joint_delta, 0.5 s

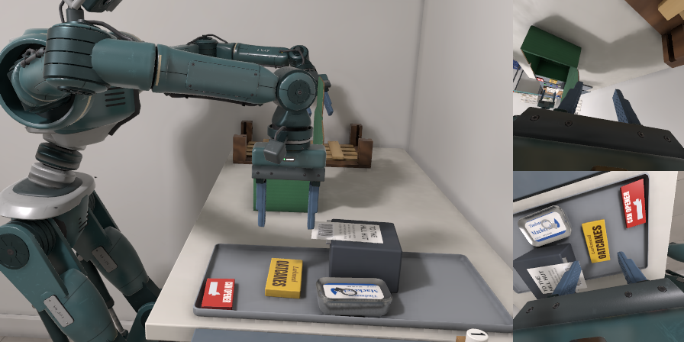R joints 112 55 -121 78 -74 81 -71, 518 -392 111, -1 1 -100, -100 1 1, 68. L joints 99 55 -102 68 -40 63 -70, 599 287 176, 30 -68 -67, 93 36 4, 56. Torso joints 383. Base. Camera 519 -1150 410, -6 96 -28, 100 7 2

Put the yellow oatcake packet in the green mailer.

R502501479489508485497500 L494505503499512480531500
